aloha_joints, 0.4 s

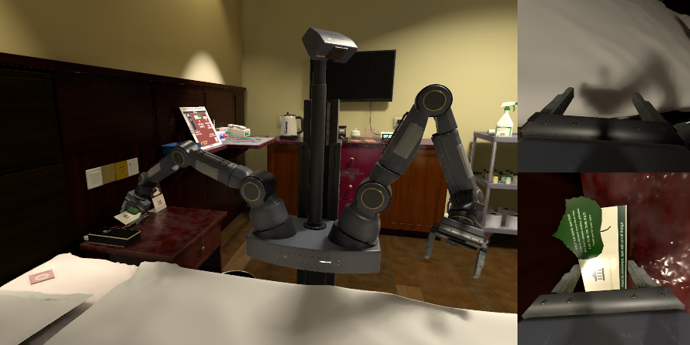R joints 100 52 -11 48 36 33 56, -85 -896 29, 0 -53 -85, 0 85 -53, 89. L joints 83 6 -1 132 58 58 45, 246 399 133, 72 -29 -63, -16 -95 26, 110. Torso joints 268. Base. Camera 1157 125 559, -94 -28 -21, -28 96 -1
[1.440, 0.105, -0.024, 2.304, 1.013, 1.015, 0.787, 1.00, 1.746, 0.907, -0.196, 0.831, 0.626, 0.579, 0.970, 0.81, 0.268, 0.000, 0.000, 0.000]

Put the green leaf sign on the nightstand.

[1.440, 0.105, -0.024, 2.304, 1.013, 1.015, 0.787, 1.00, 1.754, 0.863, -0.177, 0.910, 0.636, 0.551, 0.933, 0.81, 0.268, 0.000, 0.000, 0.000]
